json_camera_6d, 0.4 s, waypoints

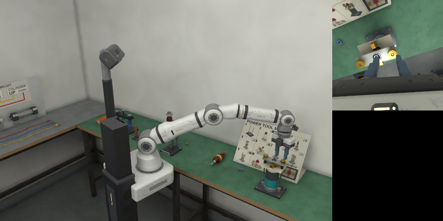R 625 246 1604, 3 93 38, 58 29 -76, 41. Base. Camera 1899, -3 -92 -38
{"arm": {"position": [0.625, 0.246, 1.604], "rotation": [0.811, -0.240, 0.534, 0.585, 0.292, -0.757], "gripper": 0.041}, "base": [0.000, 0.000, 0.000]}

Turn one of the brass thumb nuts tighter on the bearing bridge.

{"arm": {"position": [0.617, 0.238, 1.609], "rotation": [0.472, -0.349, 0.810, 0.881, 0.158, -0.445], "gripper": 0.041}, "base": [0.000, 0.000, 0.000]}
